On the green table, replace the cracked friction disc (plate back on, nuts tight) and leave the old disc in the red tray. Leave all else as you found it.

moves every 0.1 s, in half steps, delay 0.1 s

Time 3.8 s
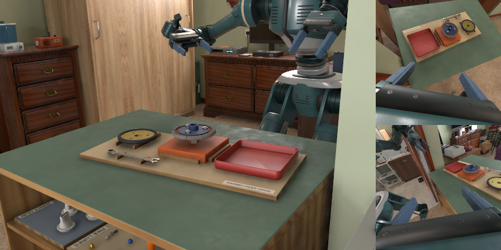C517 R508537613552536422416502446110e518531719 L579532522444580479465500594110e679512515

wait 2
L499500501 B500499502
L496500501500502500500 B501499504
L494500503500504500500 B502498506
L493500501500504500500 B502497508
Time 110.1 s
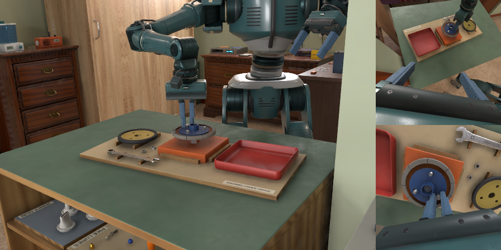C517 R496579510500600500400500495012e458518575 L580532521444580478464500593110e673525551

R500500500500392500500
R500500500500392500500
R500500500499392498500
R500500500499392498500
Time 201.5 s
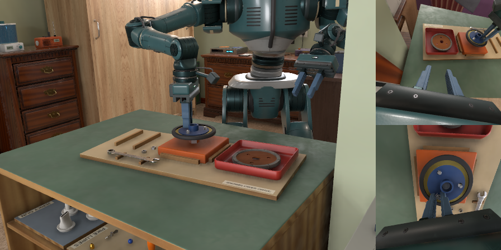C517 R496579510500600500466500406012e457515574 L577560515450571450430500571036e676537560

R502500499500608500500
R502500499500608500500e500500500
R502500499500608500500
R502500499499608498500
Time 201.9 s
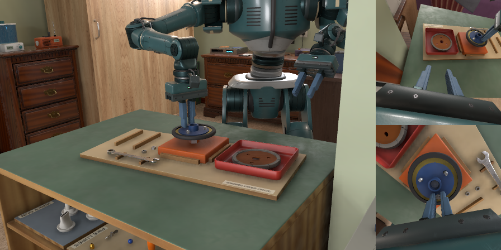C517 R496579511500600500409500459012e458516575 L577560515450571450430500571036e676537560

R502500499499608498500
R502500499500608500500
R502500499502608499500
R502500499502608499500
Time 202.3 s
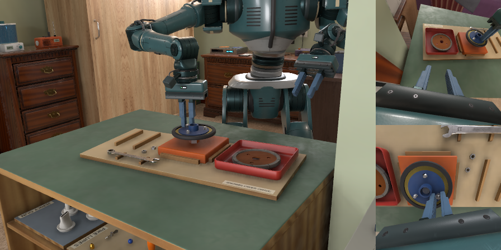C517 R496579510500600500407500538012e458518575 L577560515450571450430500571036e676537560

R502500499500608500500
R500500500500608500500
R500502500500608500500
R500502500500608500500
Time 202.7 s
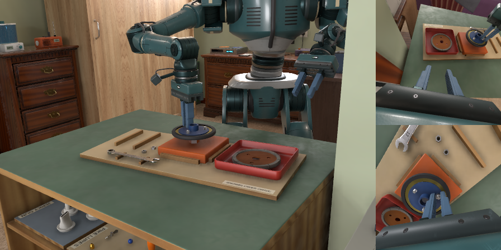C517 R496579510500600500463500593012e458520575 L577560515450571450430500571036e676537560

R500502500502608499500
R500502500502608499500
R500502500500584500500e500500500
R500500500500542500500
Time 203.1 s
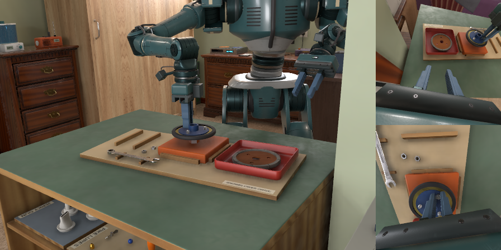C517 R496579510500600500539500592012e459522576 L577560515450571450430500571036e676537560

hold
hold
R500500500500500500510
R500500500500500500506
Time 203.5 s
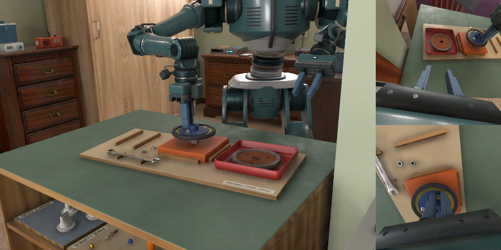C517 R496579510500600500549500587012e459521576 L577560515450571450430500571036e676537560

hold
hold
R500498500500498500500
R500484500500486500500
R500472500500466500500
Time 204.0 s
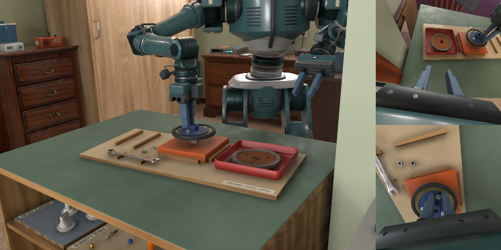C517 R496578510500600500547500588018e459521576 L577560515450571450430500571036e676537560

R500478500500434500500
R500492500500406500500
R500500500500392500500
R500500500500390500500
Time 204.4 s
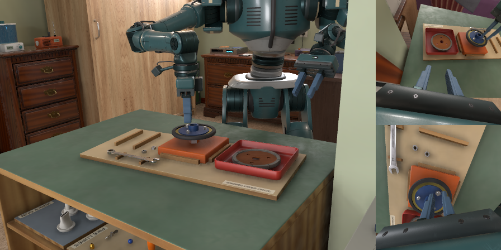C517 R496575510500600500494500600018e458519575 L577560515450571450430500571036e676537560

R500500500499390498500
R500500500497388499500
R500500500498388501500
R500500500498390501500
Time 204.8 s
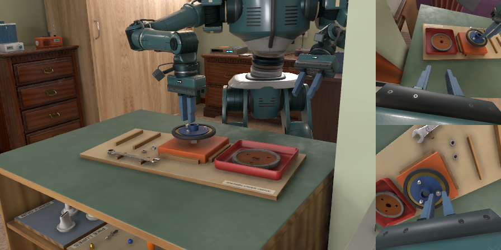C517 R496575510500600500423500563018e458517575 L577560515450571450430500571036e676537560

R500500500500390500500
R500500500500388500500
R501500497500388500500
R500500500500390500500
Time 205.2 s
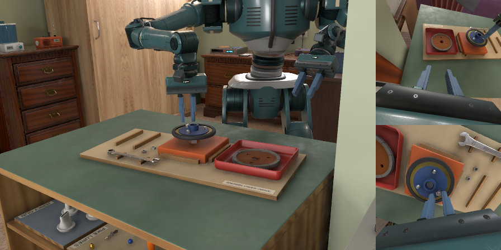C517 R496575510500600500401500486018e457516575 L577560515450571450430500571036e676537560

R500500500500390500500
R500500500497388499500
R500500500497388499500e497488499
R500500500500388500500
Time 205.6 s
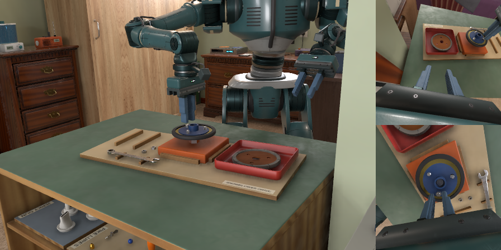C517 R496575510500600500444500417018e457515575 L577560515450571450430500571036e676537560

R500498500500390500500
R500500500500390500500
R500500500498388501500
R500500500498388501500
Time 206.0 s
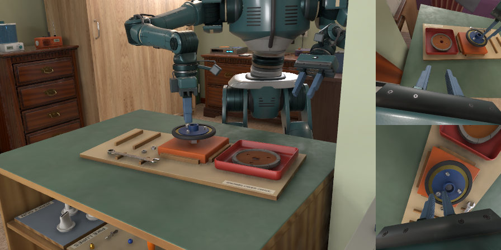C517 R496575510500600500523500403018e457513574 L577560515450571450430500571036e676537560

R500500500500390500500
R500500500500390500500
R500500500500390500500
R500502500500394500500
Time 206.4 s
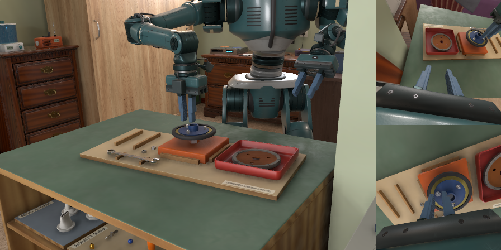C517 R496575510500600500587500451018e457512574 L577560515450571450430500571036e676537560

R500516500498420501500
R500528500498450501500
R500522500500478500500
hold
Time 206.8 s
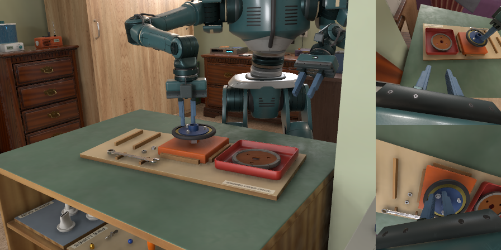C517 R496578510500600500600500501018e457513574 L577560515450571450430500571036e676537560

R500500500500500500500
R500500500500500500489
hold
hold
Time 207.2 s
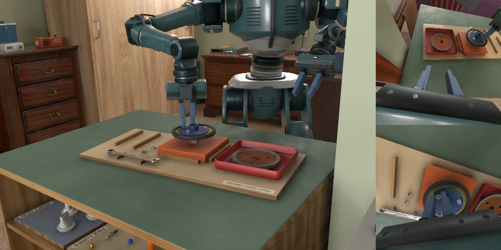C517 R496579510500600500600500501013e457513574 L577560515450571450430500571036e676537560

hold
R503500501500508500500
R503500501500546500500
R503500501502586499500
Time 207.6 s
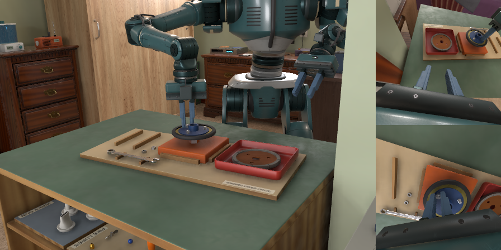C517 R496579510500600500600500495012e457513574 L577560515450571450430500571036e676537560

R503500501502606499500e500500500
R503500501502610499500
R503500501500610500500
R503500501500612500500
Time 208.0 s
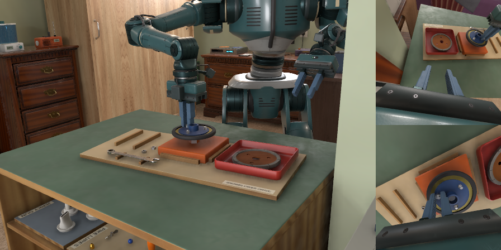C517 R496579510500600500568500427012e457514574 L577560515450571450430500571036e676537560

R503500501499612498500
R503500501501610497500
R503500501501610497500
R502500499500604500500
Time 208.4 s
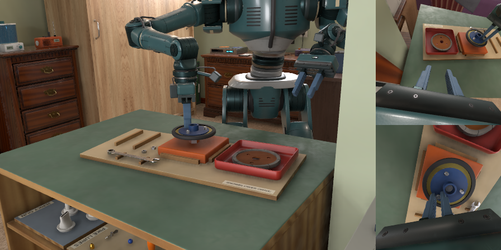C517 R496579510500600500494500400012e457515575 L577560515450571450430500571036e676537560

R502500499500568500500
R502500499
hold
R502500499500504500500
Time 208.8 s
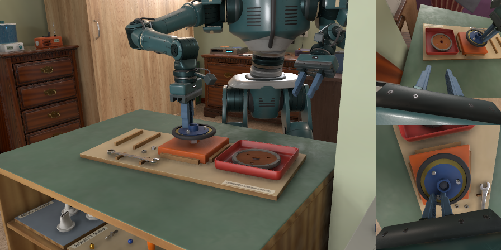C517 R496579510500600500456500410013e458516575 L577560515450571450430500571036e676537560

hold
hold
R502500499499500498510
R502500499499500498505
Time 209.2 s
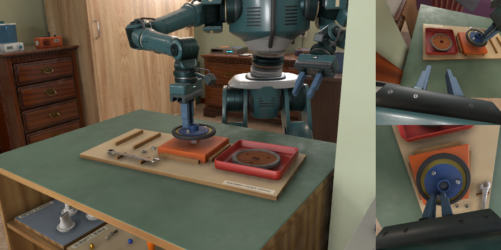C517 R496579510500600500455500411013e458516575 L577560515450571450430500571036e676537560

hold
hold
hold
R498492501
R498484501
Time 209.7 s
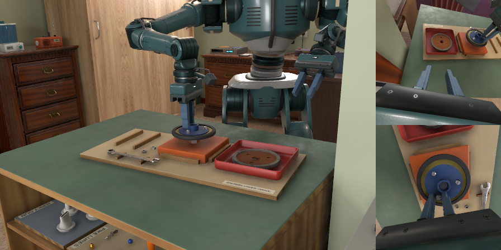C517 R496579510500600500455500411018e458516575 L577560515450571450430500571036e676537560

R500476500
R496474500500500500504
R481480500500496500500
R462488499500490500500
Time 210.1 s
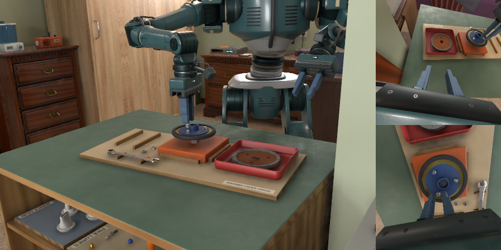C517 R496574510500600500455500411022e457515575 L577560515450571450430500571036e676537560

R435494497500486500500
R416500496500480500500
R413514498500476500500
R425530498500476500500
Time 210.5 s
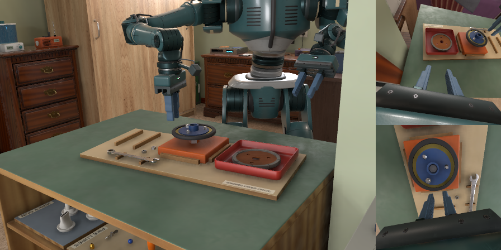C517 R483573510500600500465500406022e453513579 L577560515450571450430500571036e676537560

R446546499501478502500
R469556500501480502500
R486550499498484501500
R496536500498490501500
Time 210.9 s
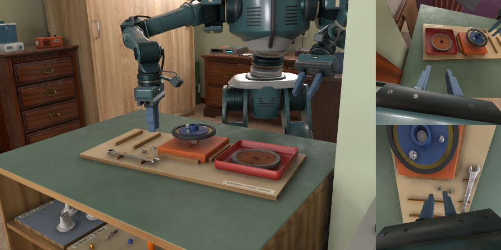C517 R471582510500600501481501402022e453515581 L577560515450571450430500571036e676537560

R500518500
R502506499
hold
hold
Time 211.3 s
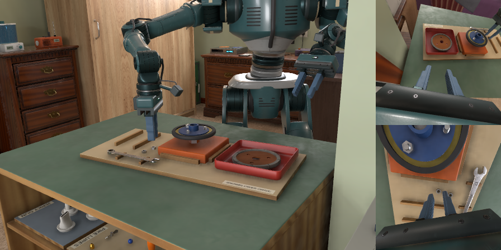C517 R470587510500600500486500401022e453517581 L577560515450571450430500571036e676537560

hold
R500506500
R500514500
R500522500
R500526500
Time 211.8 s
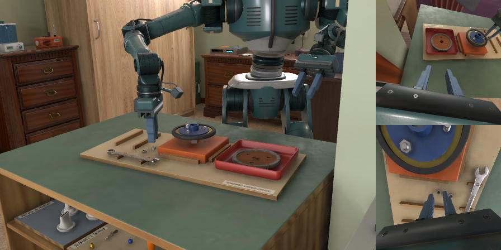C517 R470589510500600500485500401022e453517581 L577560515450571450430500571036e676537560

R501526497
R499522498
R500514500
R501508502
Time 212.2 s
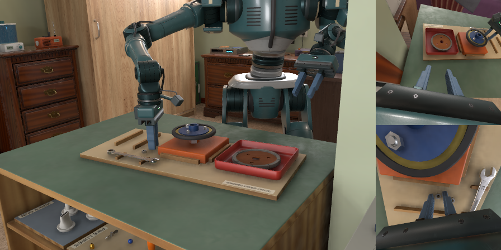C517 R470594509500600500486500401022e454519580 L577560515450571450430500571036e676537560

R500504500
hold
hold
R500500500500500500486
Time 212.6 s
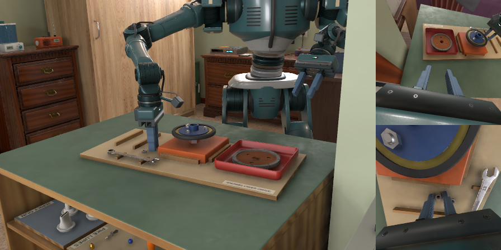C517 R470594509500600500486500401022e455520580 L577560515450571450430500571036e676537560

hold
hold
hold
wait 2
R500490500
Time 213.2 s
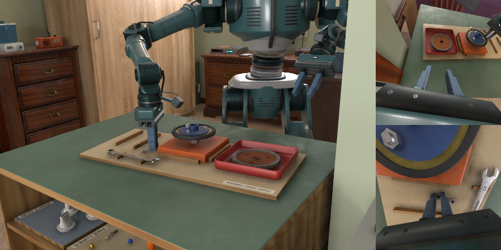C517 R470594509500600500486500401012e455520580 L577560515450571450430500571036e676537560

R500478500500498500500e495482499
R500456500e491476501
R503436501500496500500
R512424500502494499500
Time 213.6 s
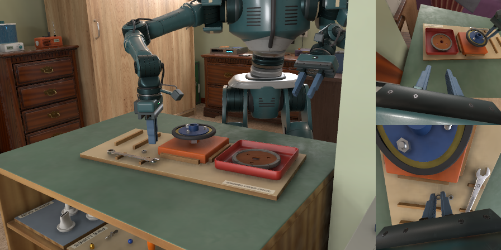C517 R470588509500600500487500401012e453517581 L577560515450571450430500571036e676537560

R526422496502494499500
R549440492500494500500
R572462488500492500500
R591482485502492499500
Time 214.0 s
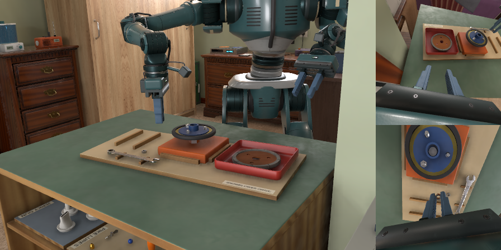C517 R478573508500600500491500400012e453512580 L577560515450571450430500571036e676537560

R602492484500494500500
R600498485500494500500
R587500486500494500500
R564500490
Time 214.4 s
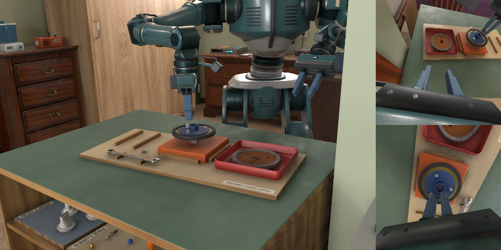C517 R499571505500600500497500400012e460513571 L577560515450571450430500571036e676537560

R541500494499498498500
R520498498
R506500499500498500500
hold
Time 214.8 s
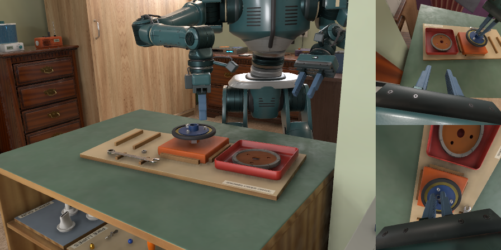C517 R507571504500600500498500400012e464514566 L577560515450571450430500571036e676537560

hold
hold
R502506499
R503514498
R504522500
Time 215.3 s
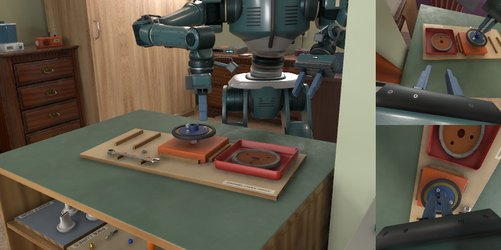C517 R507572504500600500499500400012e465514566 L577560515450571450430500571036e676537560

R504524500
R504522500
R502518499500498500500
R500512500
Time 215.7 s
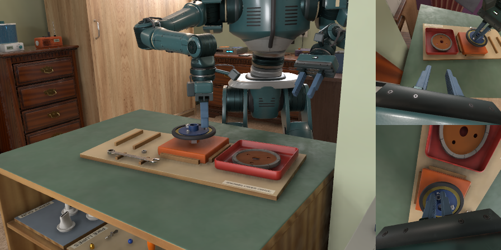C517 R508577503500600500499500400012e466516566 L577560515450571450430500571036e676537560

R500508500
hold
hold
R498506501500546500500
R497506499502590499500
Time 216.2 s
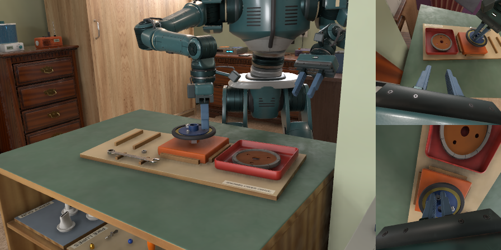C517 R508578503500600500499500400012e466516566 L577560515450570450430500571036e676537560

R498506501502606499500
R498506501500608500500
R498506501501610502500
R498506501503610501500
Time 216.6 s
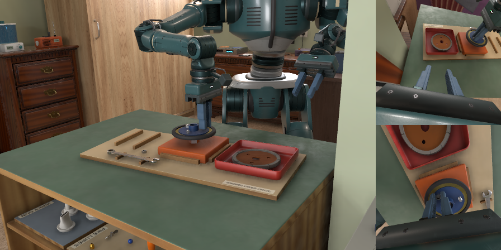C517 R508578503500600500434500425012e466518566 L577560515450571450430500571036e676537560

R498506501502610499500
R498506501502610499500
R498506501502610499500
R498506501503610501500
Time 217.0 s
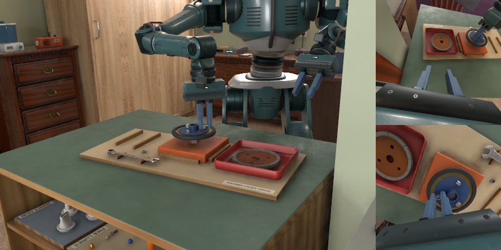C517 R508578503500600499400500496012e467520567 L577560515450571450430500571036e676537560

R498506501503610501500
R498506501502610499500e501506502
R498506501502610499500
R498506501503608501500
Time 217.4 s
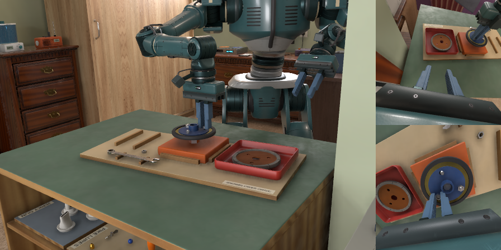C517 R508578503500600500428500570012e467522567 L577560515450570450430500571036e676537560

R498506501503610501500
R498506501502610499500
R498506501502610499500
R498506501503602501500
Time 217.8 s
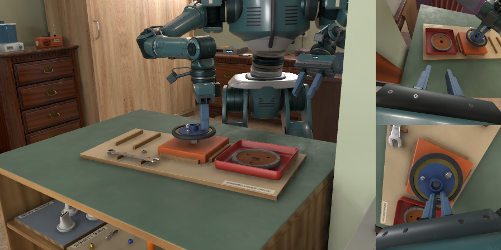C517 R508578503500600500500500600012e468524567 L577560515450571450430500571036e676537560

R498504501501564502500
R498504501500526500500
hold
hold
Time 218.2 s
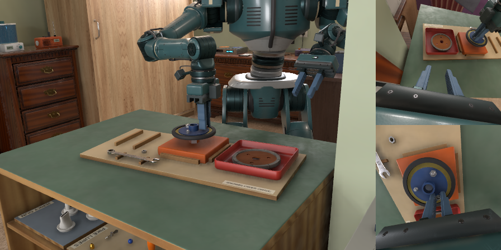C517 R508578503500600500547500588012e468526568 L577560515450571450430500571036e676537560

R500504500501500502510
R500504500501500502506
R500500500500498500500
R498486501500492500500
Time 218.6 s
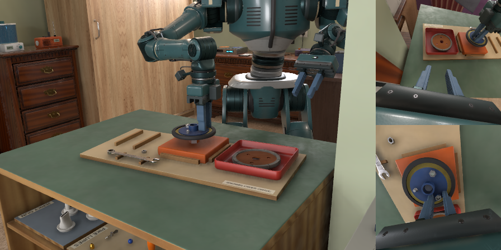C517 R508578503500600500548500588019e468526568 L577560515450571450430500571036e676537560

R500474500500480500500
R500480500500444500500
R500492500500410500500
R499498498499396498500
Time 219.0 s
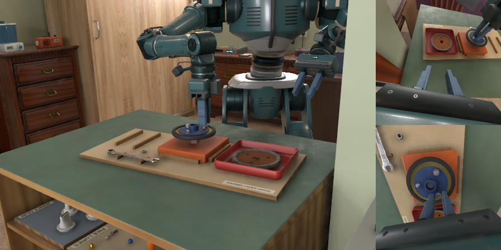C517 R508575504500600500528500596018e468524567 L577560515450571450430500571036e676537560

R500500500499392498500
R500500500498392501500
R500500500498392501500
R502500499500392500500
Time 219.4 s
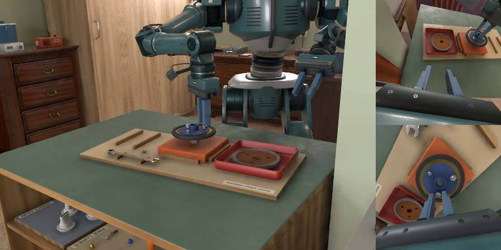C517 R507575503500600500451500587018e467521567 L577560515450571450430500571036e676537560

R500500500500390500500
R500500500499390498500
R500500500499392498500
R500500500498394501500
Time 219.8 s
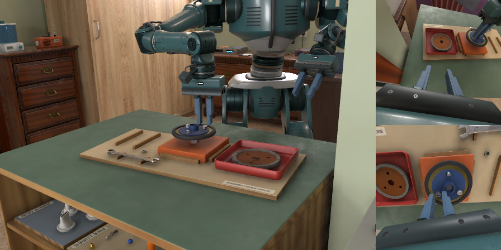C517 R508575503500600500403500525018e466519566 L577560515450571450430500571036e676537560

R500500500498392501500
R500500500500390500500
R500500500500392500500
R500500500499392498500
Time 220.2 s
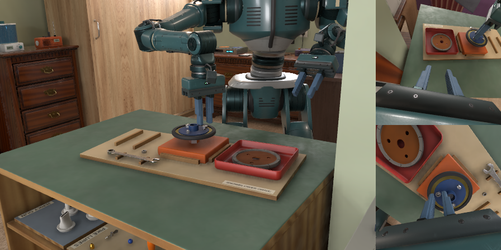C517 R507575503500600500415500447018e466517566 L577560515450571450430500571036e676537560

R500500500499392498500
R500500500498392501500
R502500499498392501500
R502500499500392500500
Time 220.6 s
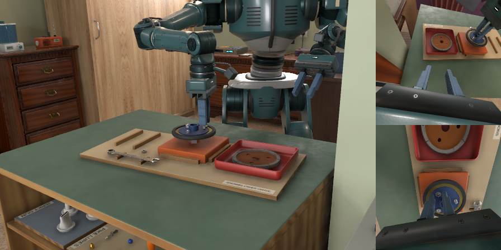C517 R507575504500600500479500402018e466516566 L577560515450571450430500571036e676537560

R500502500500398500500
R500512500500428500500
R500520500500462500500
R500518500500486500500
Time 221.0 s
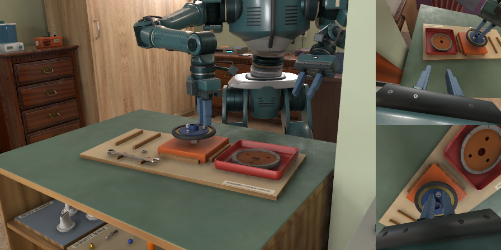C517 R508576503500600500547500412018e466515566 L577560515450571450430500571036e676537560

hold
hold
R500500500500500500489
hold
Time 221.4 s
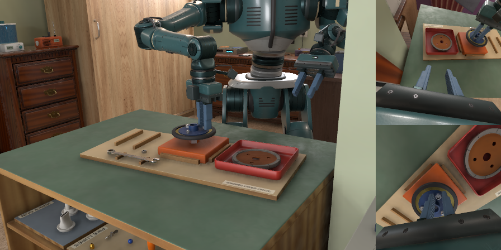C517 R508578503500600500553500415018e466516566 L577560515450571450430500571036e676537560

hold
hold
R500500500500508500500
R500500500500548500500
